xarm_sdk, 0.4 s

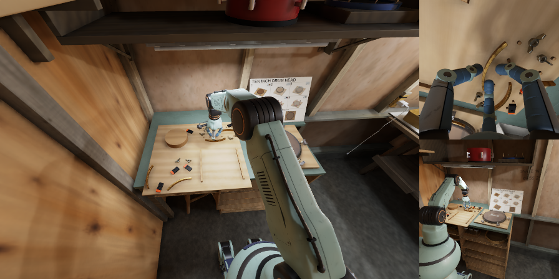R 614 128 64, -1 0 -100, 99 -15 -1, 25, tips 0 -21 146, 18 11 146, -18 10 146. Base. Head -5 50. Camera 49 204 707, 64 -6 -77, -9 -100 0
arm.set_servo_cartesian([614.0, 128.3, 64.5, -179.2, 0.4, 81.2])
arm.set_gripper_position(151)
arm.move_thumb(0.0, -20.7, 146.4)
arm.move_index(17.7, 10.7, 146.3)
arm.move_middle(-17.7, 10.1, 146.2)
base.move(0.0, 0.0, 0.0)
head.move(-5.0, 50.0)

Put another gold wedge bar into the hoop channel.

arm.set_servo_cartesian([617.0, 133.4, 62.3, -179.2, 0.0, 82.1])
arm.set_gripper_position(150)
arm.move_thumb(0.0, -20.8, 146.4)
arm.move_index(17.1, 10.2, 146.3)
arm.move_middle(-17.0, 9.7, 146.2)
head.move(-4.9, 50.0)
